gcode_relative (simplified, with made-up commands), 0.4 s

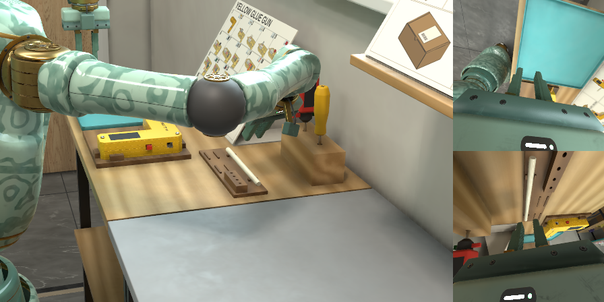R 555 -266 98, 4 61 -79, -100 5 -1, 20. L 443 259 160, 0 0 -100, 94 -33 0, 25. Base. Camera -347 -1388 616, 56 75 -36, 81 -59 2

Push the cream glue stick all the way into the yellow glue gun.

T1 G91 G1 X-12.2 Y-10.4 Z-35.5 A11.9 B-0.4 C-13.0 S19.8
